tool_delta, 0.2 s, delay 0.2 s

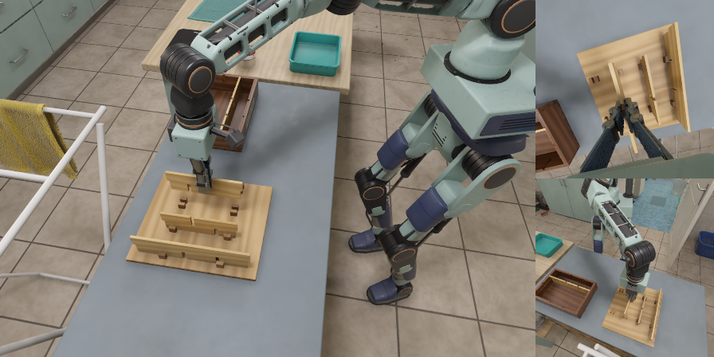R -121 617 511, -1 100 0, -16 0 -99, 5. Base. Camera 720, 2 76 65, 100 -2 0

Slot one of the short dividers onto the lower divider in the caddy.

R493460471501501541495 B500500500
